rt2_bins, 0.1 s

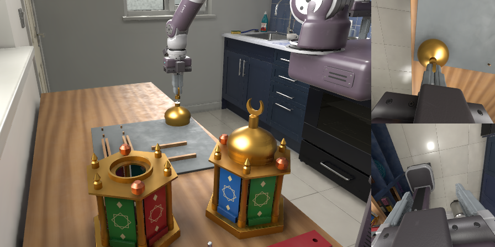R 330 -248 328, 0 0 -100, 0 -100 0, 94. L 547 347 139, 0 0 -100, 6 100 0, 5. Base. Camera -482 730 464, 85 -35 -39, -38 -93 0

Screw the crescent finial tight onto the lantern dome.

0 128 128 128 128 128 128 0 128 128 126 128 128 128 254 128 128 128
